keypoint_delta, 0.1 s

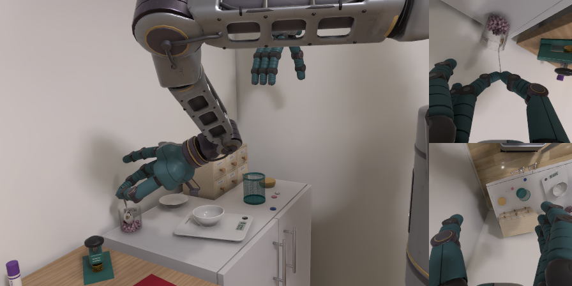R 252 78 1383, 0 100 0, -72 0 -69, 202, tips 0 -119 232, 37 116 235, 0 116 235, -37 116 235. L -280 370 1025, -86 47 20, -7 27 -96, 0, tips 0 14 231, 37 -124 232, 0 -11 234, -37 -127 232. Camera 525, -1 23 97, 100 4 0

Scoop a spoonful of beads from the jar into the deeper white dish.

R500500500 L500512502501501498501498506t500484493i500500500m500526487r500500500
